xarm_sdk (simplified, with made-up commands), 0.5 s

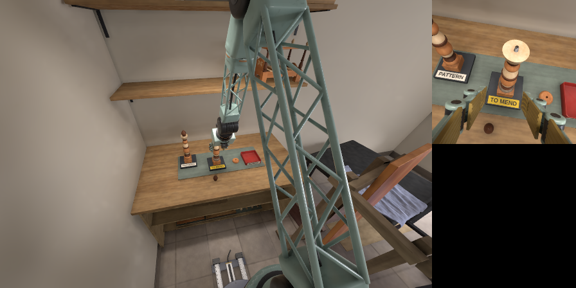R 812 7 272, 51 1 -86, 1 -100 0, 70. Base. Camera 63 191 934, 76 -17 -63, -22 -98 0
arm.set_servo_cartesian([812.5, 6.9, 272.0, -179.8, -30.8, 0.5])
arm.set_gripper_position(338)
base.move(0.0, 0.0, 0.0)

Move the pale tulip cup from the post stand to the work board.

arm.set_servo_cartesian([842.2, -2.5, 313.8, -180.3, -39.8, 0.3])
